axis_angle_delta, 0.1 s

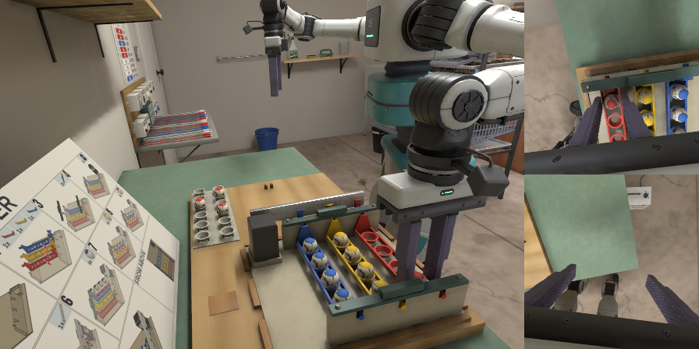R 430 -95 247, 0 0 -100, 0 -100 0, 128. L 165 602 61, 0 0 -100, 94 34 0, 35. Base. Camera 323 987 396, 15 -91 -39, -99 -13 -7

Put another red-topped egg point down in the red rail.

left position: 0.2 -0.1 2.3; rotation: 0.14 -0.98 0.16 0.1
base: 0.0 0.0 0.0
